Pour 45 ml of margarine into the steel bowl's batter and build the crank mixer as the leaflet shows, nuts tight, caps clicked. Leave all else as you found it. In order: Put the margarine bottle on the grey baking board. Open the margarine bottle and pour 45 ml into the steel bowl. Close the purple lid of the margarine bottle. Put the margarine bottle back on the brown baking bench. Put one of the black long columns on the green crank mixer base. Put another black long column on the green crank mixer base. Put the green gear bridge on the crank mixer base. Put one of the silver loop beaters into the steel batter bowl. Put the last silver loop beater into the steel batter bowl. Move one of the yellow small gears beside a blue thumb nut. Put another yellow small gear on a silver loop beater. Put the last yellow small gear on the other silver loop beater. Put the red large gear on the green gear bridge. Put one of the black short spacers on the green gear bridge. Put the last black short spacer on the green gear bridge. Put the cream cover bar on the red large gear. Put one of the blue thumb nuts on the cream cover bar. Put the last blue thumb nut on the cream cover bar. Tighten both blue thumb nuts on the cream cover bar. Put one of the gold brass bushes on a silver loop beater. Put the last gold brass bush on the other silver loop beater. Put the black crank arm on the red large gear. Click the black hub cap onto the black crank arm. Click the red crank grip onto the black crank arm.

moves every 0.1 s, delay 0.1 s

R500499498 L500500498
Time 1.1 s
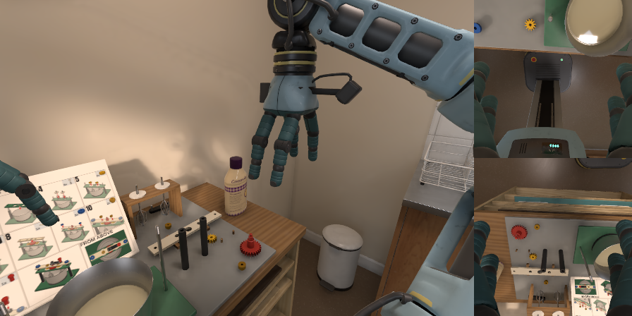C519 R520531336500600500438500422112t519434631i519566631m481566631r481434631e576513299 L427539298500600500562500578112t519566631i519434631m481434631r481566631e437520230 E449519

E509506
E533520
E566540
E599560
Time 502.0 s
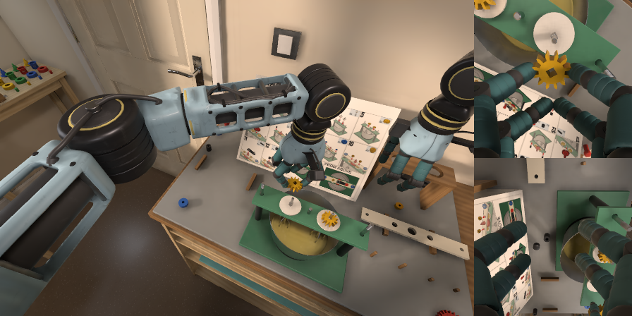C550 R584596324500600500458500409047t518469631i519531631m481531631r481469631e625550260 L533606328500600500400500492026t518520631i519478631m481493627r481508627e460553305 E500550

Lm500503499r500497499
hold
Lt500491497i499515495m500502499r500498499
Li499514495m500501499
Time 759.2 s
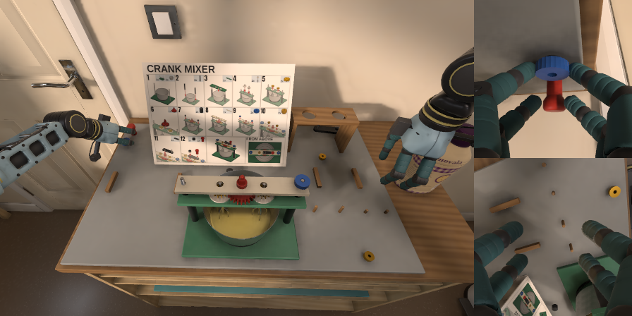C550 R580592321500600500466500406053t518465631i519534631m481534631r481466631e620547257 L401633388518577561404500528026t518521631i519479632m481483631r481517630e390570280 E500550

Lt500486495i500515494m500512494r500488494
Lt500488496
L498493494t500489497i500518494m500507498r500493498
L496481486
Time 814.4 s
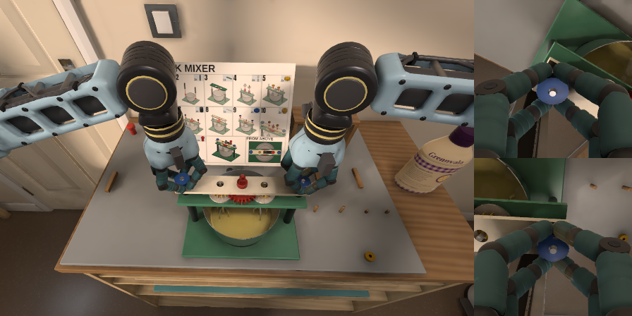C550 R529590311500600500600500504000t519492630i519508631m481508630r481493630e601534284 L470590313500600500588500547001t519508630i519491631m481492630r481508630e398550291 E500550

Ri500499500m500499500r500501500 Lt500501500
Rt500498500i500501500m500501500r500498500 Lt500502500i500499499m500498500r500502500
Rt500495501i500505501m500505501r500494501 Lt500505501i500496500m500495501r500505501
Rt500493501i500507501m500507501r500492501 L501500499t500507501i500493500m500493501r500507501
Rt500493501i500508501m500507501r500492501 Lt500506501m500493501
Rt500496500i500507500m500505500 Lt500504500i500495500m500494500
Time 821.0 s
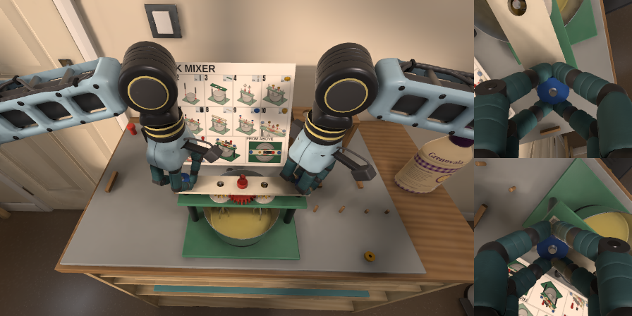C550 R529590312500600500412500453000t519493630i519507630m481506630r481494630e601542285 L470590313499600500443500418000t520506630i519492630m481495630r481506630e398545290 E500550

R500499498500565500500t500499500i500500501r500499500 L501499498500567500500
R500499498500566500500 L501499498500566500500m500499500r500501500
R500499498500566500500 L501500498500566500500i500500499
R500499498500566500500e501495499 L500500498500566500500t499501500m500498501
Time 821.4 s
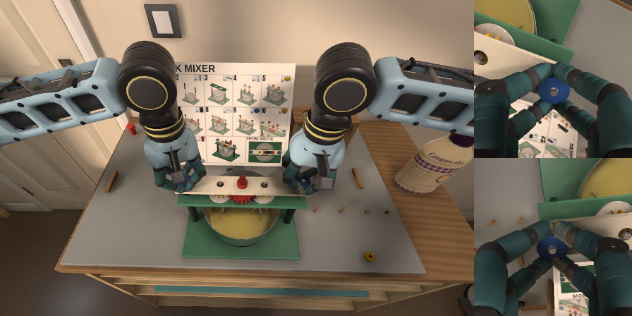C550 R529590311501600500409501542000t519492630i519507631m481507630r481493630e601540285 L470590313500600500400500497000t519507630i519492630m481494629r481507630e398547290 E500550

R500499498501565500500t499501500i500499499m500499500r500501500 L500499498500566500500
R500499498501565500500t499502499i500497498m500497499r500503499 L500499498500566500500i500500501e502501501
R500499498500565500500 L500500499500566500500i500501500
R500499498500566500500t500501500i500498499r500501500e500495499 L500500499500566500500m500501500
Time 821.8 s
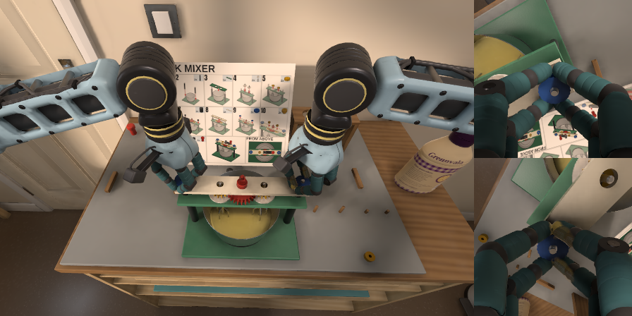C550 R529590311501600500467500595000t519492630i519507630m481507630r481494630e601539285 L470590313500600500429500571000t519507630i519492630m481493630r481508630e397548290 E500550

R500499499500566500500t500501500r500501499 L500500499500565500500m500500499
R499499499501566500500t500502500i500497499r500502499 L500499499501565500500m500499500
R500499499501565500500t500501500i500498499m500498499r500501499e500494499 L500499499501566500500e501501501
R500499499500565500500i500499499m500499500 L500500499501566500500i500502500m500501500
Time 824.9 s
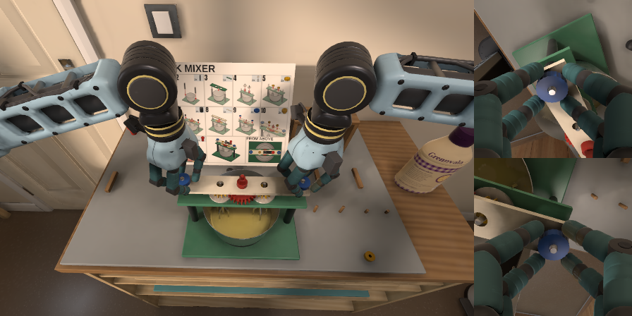C550 R529590311500600499592500539016t519484631i519516631m481516631r481484631e600535284 L470590313500600500518500598016t518516631i519484631m481484631r481515631e398549291 E500550

R500500499500474500500 L500500499500436500500
R500500499500475500500 L499500499500436500500
R500499499500475500500 L499499499500436500500
R500499499500475500500e500499500 L500499499500436500500e500496500
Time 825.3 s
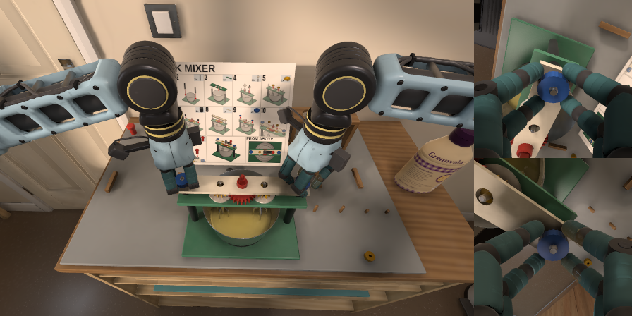C550 R529590312501600499575500566016t519484631i519516631m481516631r481484631e600536285 L470590313500600500443500582016t518516631i519484631m481484631r481515631e398548291 E500550

R500499498500474500500 L500499499500436500500
R500500498500474501500 L500500499500436500500
R500500499500474501500 L500500498500436500500
R500500499500474500500 L500500499500436500500e500497500
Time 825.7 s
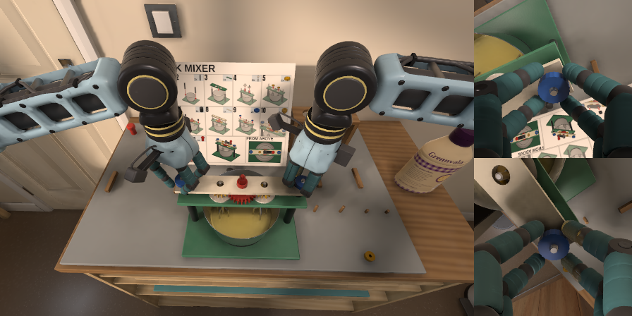C550 R529590311500600499553501585016t519484631i519516631m481516631r481484631e601536284 L470590313500600500403500526016t518516631i519484631m481484631r481515631e398547291 E500550

R500500499500475500500 L500500499500436500500
R499499499501475500500 L500499499500436500500
R500499499501475500500 L500499499500436500500e500497500
R500499499500474500500 L500499499500436500500
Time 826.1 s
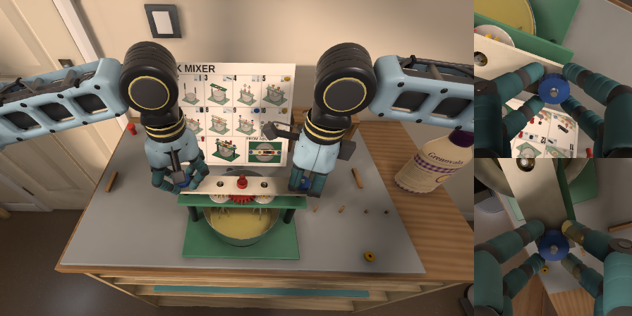C550 R529590312500600500524500597016t519484631i519516631m481516631r481484631e601537285 L470590313499600500414499449016t518516631i519484631m481484631r481515631e398546291 E500550

R500500499500474500500 L500500499501436500500
R500500499500474500500 L500500498501436500500e499495499
R500500499500474500500 L500500498500436500500
R500499498500475500500 L500499499500439500500
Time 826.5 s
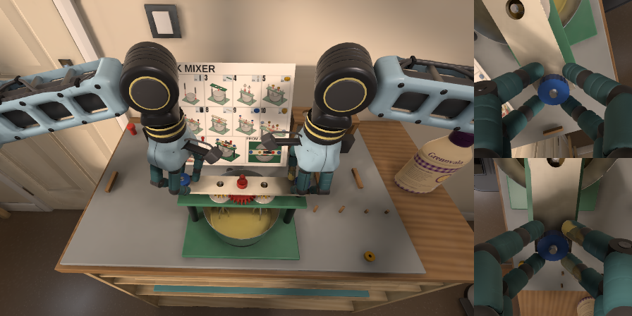C550 R529590312500600500487500599016t519484631i519516631m481516631r481484631e601539285 L470590313499600500486500401016t518516631i519484631m481484631r481515631e398545291 E500550

R500499499500483500500e500499500 L500499499500456500500
hold
hold
hold
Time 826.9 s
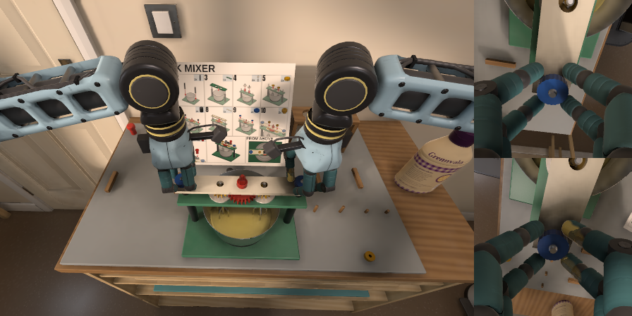C550 R529590312500600500477500597016t519484631i519516631m481516631r481484631e601538285 L470590313499600500514500401016t518516631i519484631m481484631r481515631e398544291 E500550

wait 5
Rt500505500i500495500m500495500r500505500 Lt500496500i500505500m500504500r500495500
hold
Rt500505500i500495500m500495500r500505500 Lt500496500r500495500
Rt500502499i500496498m500496498r500504498 Lt500496500i500503500m500504500r500499500
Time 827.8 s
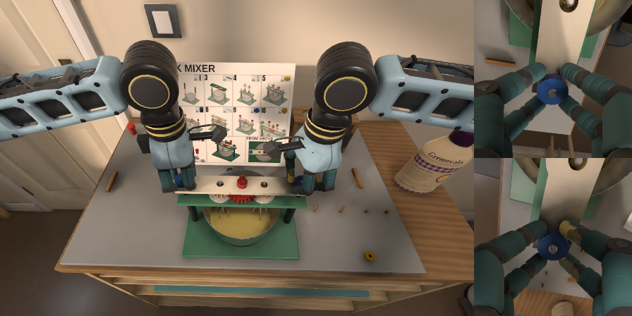C550 R529590312500600500477500597008t519488631i519512631m481512631r481488631e601538285 L470590313499600500514500401009t518513631i519488631m481487631r481512631e398544291 E500550

Rt500510496i500486494m500486494r500514494 Lt500498499i500504499m500504499r500495498
Rt500513494i500482491m500481491r500518491 Lt500492496i500513494m500513494r500486493
R499499498500501500500i500483492m500482492r500517492 L500500499500504500500t500487493i500522488m500522488r500476487
R499499498500509500500t500511495i500482490m500483491r500518490 L500500499500524500500t500489495i500518490m500520490r500478489
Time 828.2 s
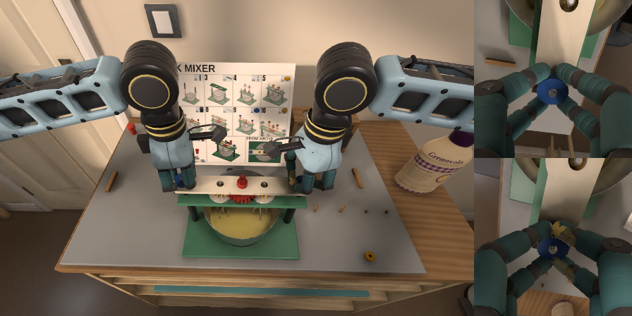C550 R529590312500600500477500597000t519494629i519507629m481506629r481493629e601538285 L470590313499600499513499401000t519507629i519495628m481490630r481510630e398544290 E500550

R500499498500518500500t499509496i500483491m500484492r500517491 L500499499500544499500t500490495i500515491m500520489r500478488
R500499498500524500500t499509496i500482491m500483491r500518491 L500499499500558499500t500489494i500518489m500521488r500476486e500501500
R500499498500526500500t499508497i500484492m500485492r500516492 L501498498501563500500t499487493i500521487m500521487r500477486
R500499498500526500500t499507497i500486493m500486493r500515493 L501498498501565500500i500522486m500522486r500477485
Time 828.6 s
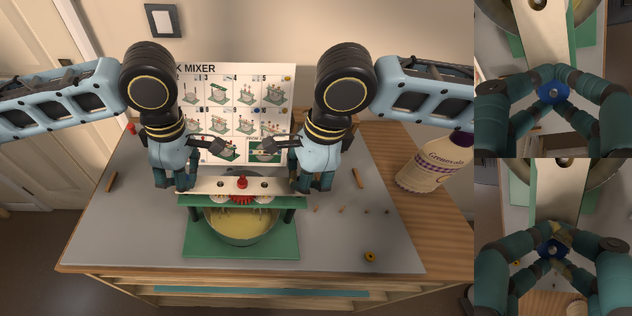C550 R530590311500600500498500600000t519496628i519504629m481505629r481495629e601538284 L470590313500600499462499408000t519506628i519495628m481494628r481506629e397545290 E500550

R500499498500526500500t499504498i500490495m500490495r500510495 L501498498500565500500t499486493i500523486m500523486r500475485
R500499498501526500500t499501499i500494497m500493497r500507497 L501498498500564500500t499485492i500523485
R500499498501526500500t499500500i500496498m500496498r500505498e499496500 L500498498500564500500e502501500
R499499498500526500500t499499500i500498499m500497499r500503499 L500498498501564500500
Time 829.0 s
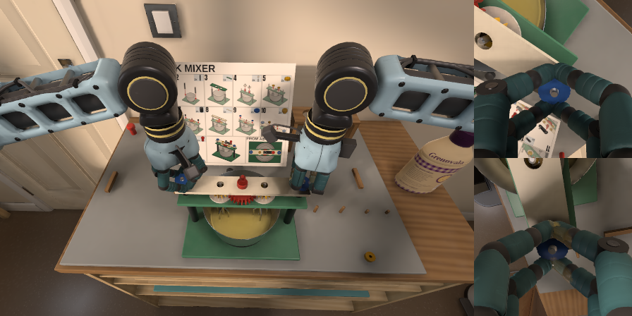C550 R530590311500600500530500595000t519495629i519505629m481505629r481494630e601537284 L470590313500600500407500463000t519506628i519496628m481496628r481502628e398547290 E500550

R499499498500526500500t499499501i500499500m500499500r500501500 L500498498501564500500
R500499498500526500500i500499500m500499500 L500498498501564500500
R500499498500526500500t499499501i500500501m500499500r500500499 L500498498500564500500
R500500498500526500500r500500499 L500498498500564500500e502500501
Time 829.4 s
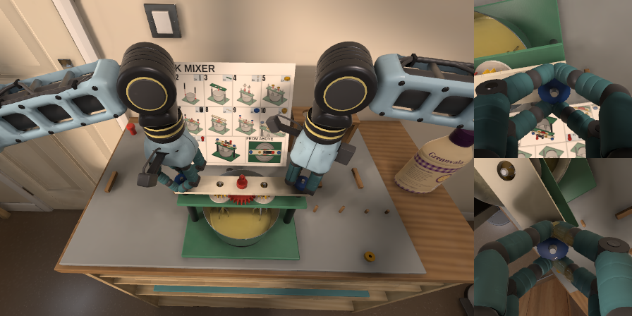C550 R529590311500600500559500581000t519494630i519506630m481507630r481494630e601536284 L470590313500600500408500540000t520506628i519495628m481496628r481502628e397548290 E500550

R500500498500526500500t499498501i500501500m500499500r500499500 L500498499501564500500
R500500498500526500500m500500499e499496500 L500498499501564500500
R500500498500526500500m500501500 L500498499501564500500t498488494i500521487m500520488r500480487
R500500499500526500500 L500498499500564500500i500520488m500519489r500481488
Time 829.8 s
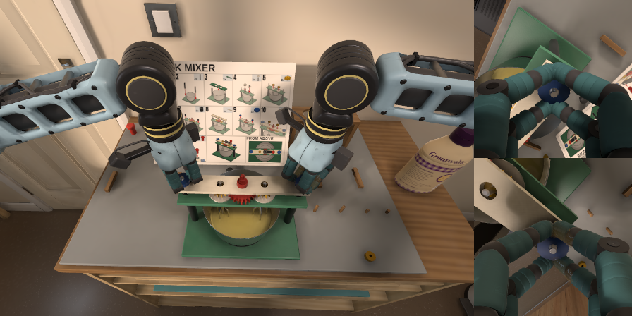C550 R529589311500600499584500554000t519493630i519507630m481508630r481493630e601535284 L470590313501600500474500597000t520504628i519497628m481496628r481502628e397548290 E500550

R500500499500526500500t500499500 L500498499500564500500
R500500499500526500500 L500498499500564500500t498490495i500518490m500516490r500483490
R500500499500526500500 L501498499501565500500t498492496i500515492m500514492r500486492
R500500499500526500500 L501498499501565500500t499494498i500512494m500511495r500489494e501500501
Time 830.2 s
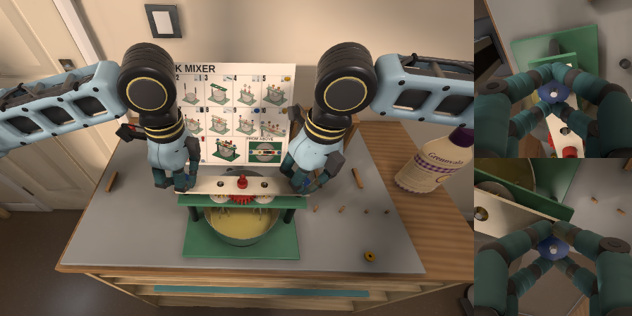C550 R529590312500600499597500524000t519492630i519507630m481508630r481493630e601535284 L470590313500600499551500586000t520504628i519496629m481496628r481502628e398550291 E500550

R500500499500524500500 L501498499501559500500t499496498i500510495m500508496r500492495
R500500498500516500500 L501498499500540500500t499497499i500508496m500506497r500495497
Lt498499500i500505498m500503499r500496499
Lt498500501i500503499m500501500r500499500
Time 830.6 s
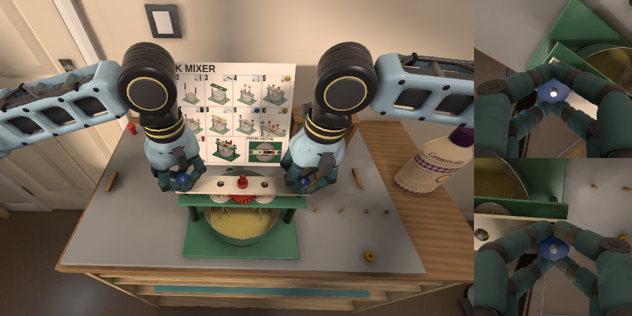C550 R529590312500600499600500502000t519492630i519508630m481508630r481493630e601535284 L470590313500600500588500547000t520505629i519494629m481496629r481503629e398550291 E500550

Lt499501501i500502500m500499500r500501500
Li500501500r500501500
Lt499502501i500501500m500499501r500502501
Li500501500
Li500500499m500499501r500503501
Lt499501500i500500499
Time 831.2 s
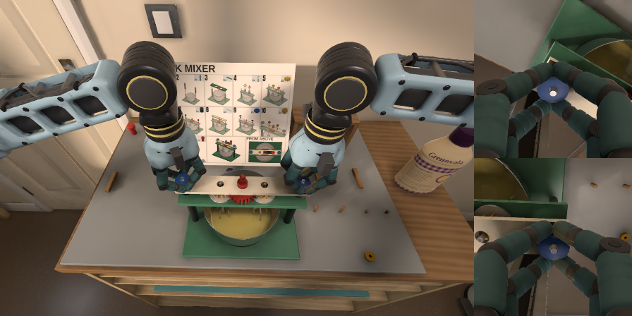C550 R529590311500600499600500502000t519492630i519507630m481508630r481493630e601535284 L470590313500600500589500546000t519507631i519493630m481494630r481505630e398550291 E500550

Li500500499m500499500
Rm500499500 Li500500501
Lm500499500
hold
Lr500502501
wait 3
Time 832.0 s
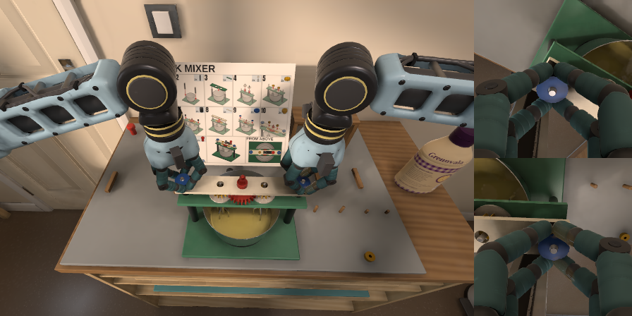C550 R529590311500600499600500502000t519492630i519507630m481508630r481493630e601535284 L470590313500600500588500547000t519508630i519492631m481492630r481507631e398550291 E500550

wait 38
Rt500498500i500502500m500501500r500498500 Lt500502500i500499500m500498500r500502500
Rt500492501i500508501m500508501r500491501 Lt500508501i500492501m500492501r500508501
R500499499t500485501i500516501m500516501r500484501 Lt500515501i500484501m500484501r500516501
Rt500484501i500518501m500518501r500482501 Lt500516500i500482500m500483500r500518500
Rt500489500i500515500 Li500485500m500487500
Ri500508500 Li500492500
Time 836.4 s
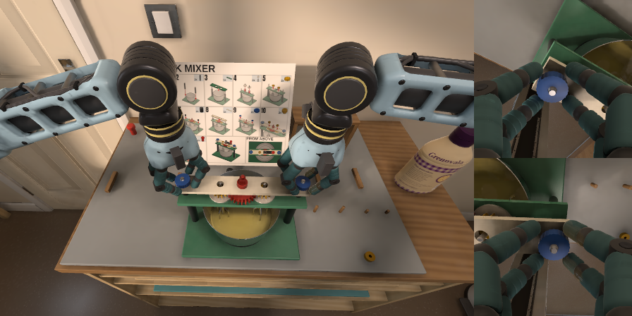C550 R529590311500600499600500502030t519476632i519522631m481523631r481477631e601535284 L470590313500600500589500547030t519523631i519478631m481478631r481522631e398550291 E500550

R500500499i500503500 Li500497500r500503500
hold
hold
hold
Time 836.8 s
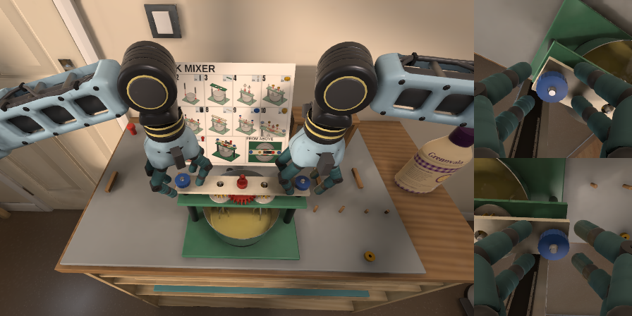C550 R529590311500600499600500502038t519473631i519527631m481527631r481473631e601535284 L470590313500600500588500547038t519527631i519473631m481473631r481527631e398550291 E500550

L500499499
R500499499
R500499499500490500500 L500499499500490500500
R500499499501469500500e499498500 L500499499500469500500
R500500499501449500500 L500500499500449500500
R500500499500439500500 L500500499500439500500
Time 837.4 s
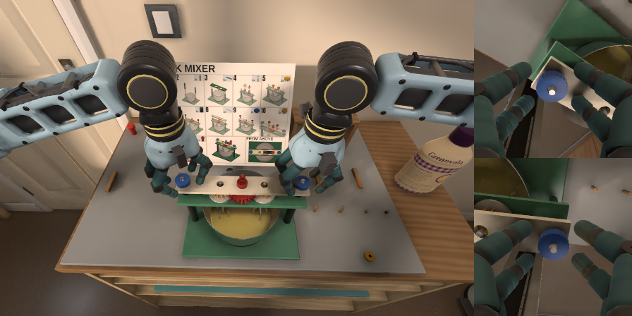C550 R529590312500600500597500524038t519473631i519527631m481527631r481473631e601535284 L470590313500600500576500565038t519527631i519473631m481473631r481527631e398550291 E500550

R500499499500436500500 L500500499500436500500e499496500
R500500499500435500500 L500499499500435500500
R500499499500435500500 L500499499500435500500
R500500498500435500500 L499500498500435500500
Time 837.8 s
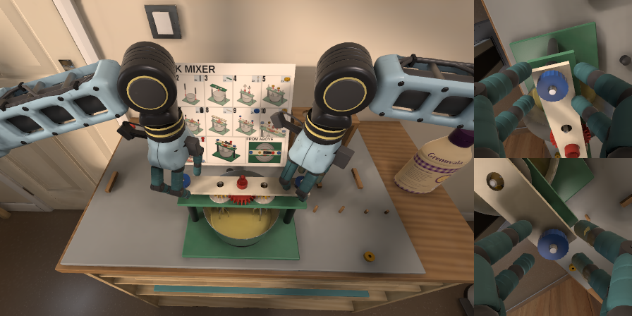C550 R529590312500600500542500591038t519473631i519527631m481527631r481473631e601537285 L470590313501600500497500600038t519527631i519473631m481473631r481527631e398549291 E500550

R500499499500435500500e500506501 L499500499500435500500e500497500
R500500499500435500500 L500500499500435500500
R500500499500435500500e499503501 L500499499500435500500
R500500499500435500500 L500499499500435500500
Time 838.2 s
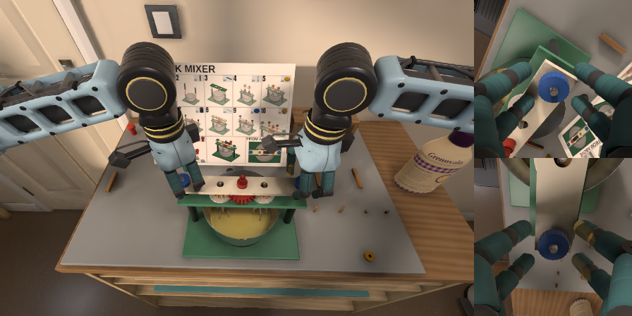C550 R529590312500600500463500593038t519473631i519527631m481527631r481473631e601539285 L470590313500600501426500567038t519527631i519473631m481473631r481527631e398548291 E500550

R500500499500435500500 L500500499500435500500
R499499499500435500500 L500500499500435500500e500496500
R500499499500435500500 L500500499500435500500
R500499499500435500500e499502501 L500499499500435500500
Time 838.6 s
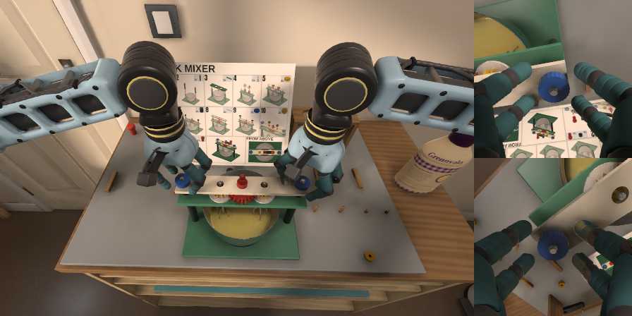C550 R529590312500600500412500547038t519473631i519527631m481527631r481473631e601541285 L470590313500600501400500502038t519527631i519473631m481473631r481527631e398547291 E500550

R500500498500435500500 L500499498500435500500
R500500498500435500500 L500500498500435500500
R500500499500435500500 L500500499500435499500e499497499
R500500499501435500500e499504501 L500500499500435499500
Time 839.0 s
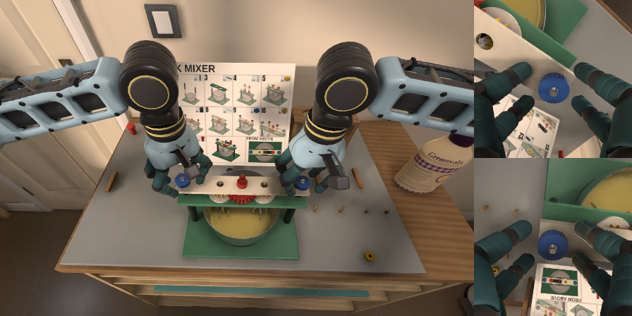C550 R529590311500600500405500468038t519473631i519527631m481527631r481473631e601542285 L470590313499600500429499429038t519527631i519473631m481473631r481527631e398546291 E500550

R500500499500435500500 L500499499500434500500
R500499499500435500500 L500499499500434500500
R500499499500435500500e499502501 L500499499500435500500
R499500499500435500500 L500500499500435500500
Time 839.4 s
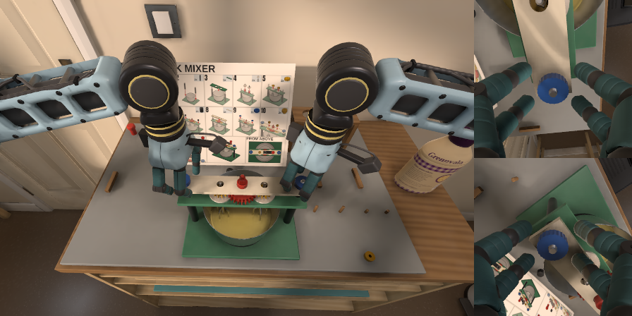C550 R529590312500600500467500406038t519473631i519527631m481527631r481473631e601543285 L470590313500600500513500401038t519527631i519473631m481473631r481527631e398545290 E500550

R499500499501435500500 L499500499500435500500e500494499
R500499499501435500500 L499500498500435500500
R499499498500445500500 L499499498501445500500
R497500496500466500500 L498499495501466500500
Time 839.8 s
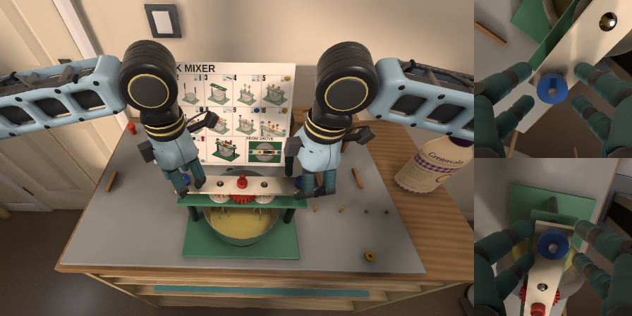C550 R529589312500600500535500407038t519473631i519527631m481527631r481473631e601544286 L470590313500600499574499433038t519527631i519473631m481473631r481527631e397543290 E500550

R494501495 L497499493
R492501494 L495500491
R492500494e494495504 L495500491
R493500494500500500500e496496503 L496500492
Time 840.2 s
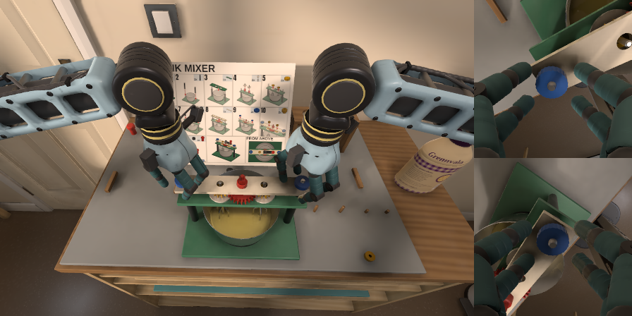C550 R527590310500600500554500416038t519473631i519527631m481527631r481473631e599544287 L468590311500600500586500449038t519527631i519473631m481473631r481527631e395543289 E500550

R495500495 L497500494
hold
hold
hold
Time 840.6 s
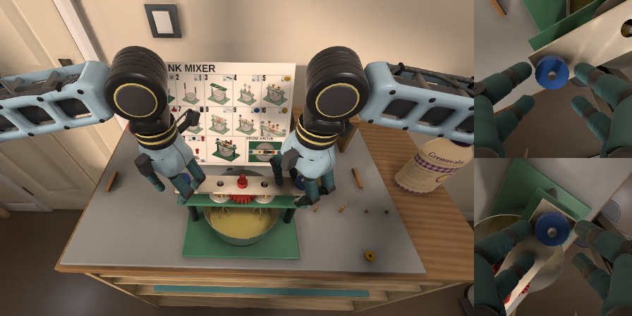C550 R526590309500600500554500416038t519473631i519527631m481527631r481473631e599544288 L468590309500600500586500449038t519527631i519473631m481473631r481527631e395543288 E500550

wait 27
Rt500504500i500496500m500496500r500504500 L499499498t500497500i500504500m500503500r500496500
Rt500512500i500488500m500487500r500512500 Lt500489500i500513500m500512500r500488500
Rt500513500i500488500r500512500 Lt500489500r500488500
Rt500504498i500494498m500493498r500506498 Lt500494500i500505499m500506500r500495500
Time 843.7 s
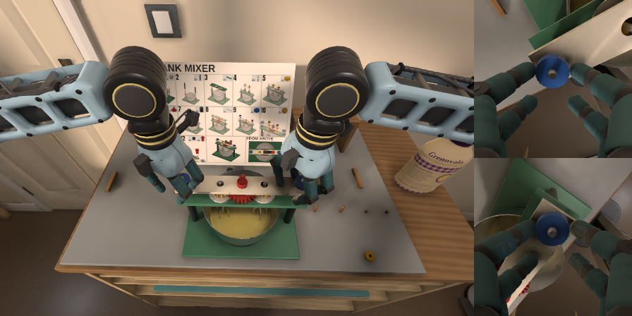C550 R525590309500600500554500416024t519480632i519521632m481517631r481483631e598544288 L467590309500600500586500449025t519520632i519479632m481482631r481517631e394543288 E500550

R500500499t500517491i500474487m500476487r500524488 Lt500485494i500525488m500522490r500478490
R500500499500501500500t500532480i500455467m500459469r500541469 L500500499500501500500t500470482i500545467m500540470r500460470
R499499500500507500500t500540472i500448451m500456456r500544456 L499500499500507500500t500461471i500553448m500546453r500454453
R499498501500514500500t499538473i500449452m500464464r500536464 L498500500500514500500t500462473i500552450m500536463r500463463
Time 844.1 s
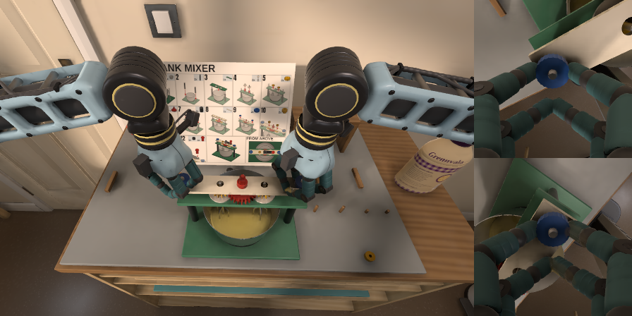C550 R525590309500600499550500413020t519482629i519519630m481504625r481495625e598544288 L467590309500600500583500445020t519518629i519481631m481496625r481504625e394543288 E500550

R499498502501520500500t499539473i500448450m500463463r500537463 L497499501500520500500t499460473i500554448m500538462r500462462
R499498502501521500500 L497499501500521500500t499461473
R498498502501522500500t501539473 L497499501500521500500
R498498502500522500500 L497499501500521500500
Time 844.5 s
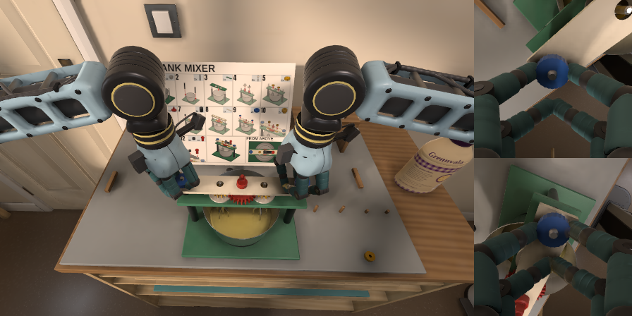C550 R525590310500600499525500403020t518483629i519519631m481504625r481495625e598544288 L466590310499600500566500425020t519518629i519481631m481496625r481504625e394544287 E500550

R499498502501522500500 L497499502500522500500
R499498502501521500500 L498499502500522499500
R500498502501521500500 L498499502500521499500
R500498502500521500500e500496500 L498499502500521500500
